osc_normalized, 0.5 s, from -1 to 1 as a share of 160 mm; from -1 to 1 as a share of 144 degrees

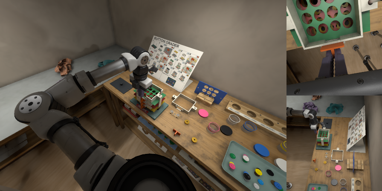R 659 96 151, 1 0 -100, -55 -84 0, 5. Base. Head 10 47. Camera 248 13 592, 67 11 -73, 17 -99 0

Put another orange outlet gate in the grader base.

[0.002, 0.002, -0.073, 0.000, 0.000, 0.000, 0.99, 0.000, 0.000, 0.000, 0.000, 0.000]
